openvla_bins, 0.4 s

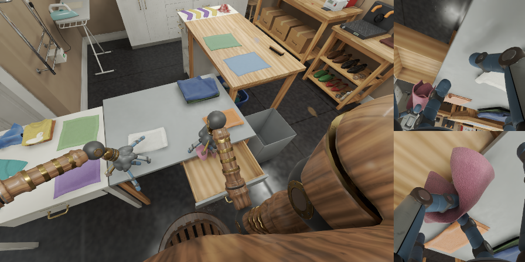R 69 79 937, -5 44 90, -35 -85 40, 2, tips 0 -13 175, 116 0 177, -11 9 175, -116 0 177. L -306 179 921, 47 34 82, -88 22 41, 50, tips 0 35 179, 143 0 160, 0 -35 179, -146 0 157. Base. Head -20 56. Camera 1764, 0 -56 -83

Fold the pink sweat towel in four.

124 116 129 128 128 128 0 128 128 128 128 128 128 128 128 128 128 128 128 128 128 128 128 128 128 65 128 128 128 128 128 128 128 128 128 128 128 128 128 128 128 128 128
